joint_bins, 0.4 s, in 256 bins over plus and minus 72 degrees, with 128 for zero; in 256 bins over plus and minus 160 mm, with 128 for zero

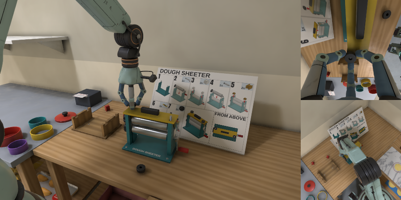R joints 15 12 111 5 48 -167, 409 -104 170, 2 2 -100, -86 52 0, 28, tips 0 -23 147, 18 11 147, -19 11 147. Torso joints 243. Base. Camera -133 -422 448, 84 37 -39, 40 -92 -2

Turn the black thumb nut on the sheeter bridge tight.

128 128 128 128 128 140 17 128 144 121 113 119 118 143 119 118 128 128 128 128
